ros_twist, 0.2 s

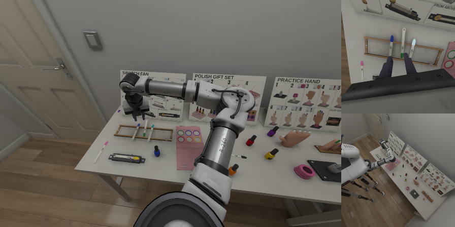R 656 244 121, 17 10 -98, 41 -91 -2, 30. Base. Camera 253 13 545, 73 11 -67, 15 -99 0

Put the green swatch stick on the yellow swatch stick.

twist: {linear: {x: 0.090, y: -0.023, z: -0.085}, angular: {x: -0.23, y: 0.55, z: -0.68}}
gripper: {position: 0.031}
cmd_vel: {linear: {x: 0.000, y: 0.000}, angular: {z: 0.00}}
